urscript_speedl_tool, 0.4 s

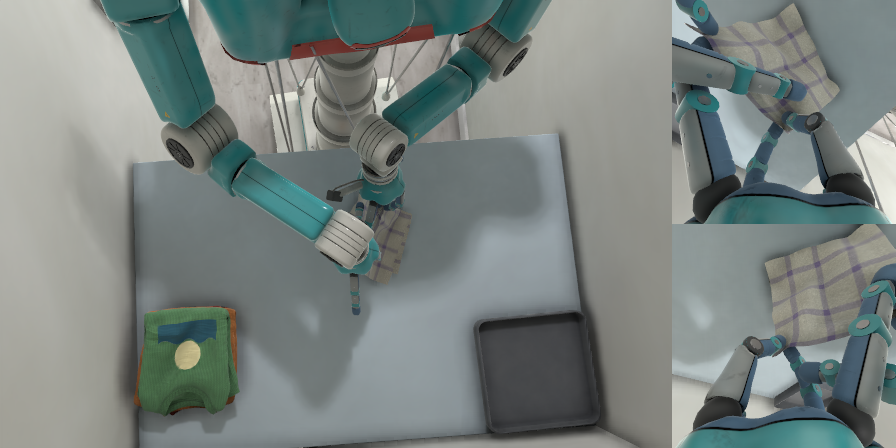R 43 1019 70, 14 99 -6, 99 -14 -3, 1, tips 0 -6 123, 97 0 108, 0 8 123, -99 0 106. L 88 1018 172, 10 95 -29, -92 20 34, 1, tips 0 6 123, 97 0 108, 0 -8 123, -98 0 107. Base. Camera 1932, 0 99 13, 100 0 0

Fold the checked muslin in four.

speedl(in_tool([-0.047, -0.003, -0.060, -0.20, -0.25, 0.44]), a=5) # right
rq_move(255) # right
set_thumb([0.000, 0.000, 0.000]) # right
set_index([0.000, 0.000, 0.000]) # right
set_middle([0.000, 0.000, 0.000]) # right
set_ring([0.000, 0.000, 0.000]) # right
speedl(in_tool([0.065, -0.065, -0.034, 0.15, 0.18, 0.51]), a=5) # left
rq_move(255) # left
set_thumb([0.000, 0.000, 0.000]) # left
set_index([0.000, 0.000, 0.000]) # left
set_middle([0.000, 0.000, 0.000]) # left
set_ring([0.000, 0.000, 0.000]) # left
set_base([0.000, 0.000, 0.000])
